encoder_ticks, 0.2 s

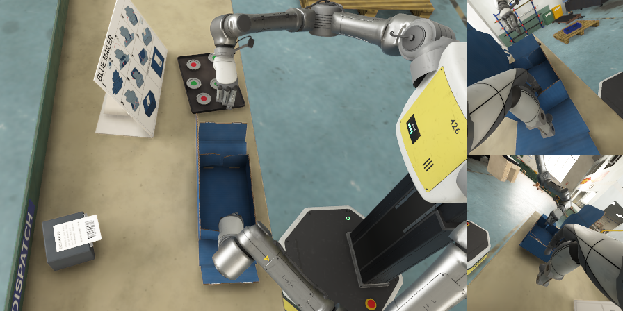R joints 23 57 -16 99 107 -79 -65, 549 -331 141, 1 22 -98, 3 97 22, 12, tips 16 31 122, 18 71 124, 7 47 80, -11 44 71. L joints 37 37 -46 98 84 -69 -39, 550 88 42, -15 -6 -99, -2 100 -6, 26, tips 15 -21 122, 17 -80 124, 7 -46 80, -11 -43 71. Torso joints 800. Base. Camera 725 492 1141, -15 -52 -84, -99 10 11
2305,2699,1866,3173,3262,1145,1311,12,16,31,122,18,71,124,7,47,80,-11,44,71,2471,2464,1525,3158,2999,1267,1605,26,15,-21,122,17,-80,124,7,-46,80,-11,-43,71,800,0,0,2048

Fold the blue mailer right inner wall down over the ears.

2287,2662,1876,3095,3290,1136,1226,12,16,31,122,18,71,123,7,47,80,-11,44,71,2472,2457,1516,3142,2998,1263,1603,28,15,-20,122,16,-80,124,7,-49,87,-11,-43,72,799,0,0,2048
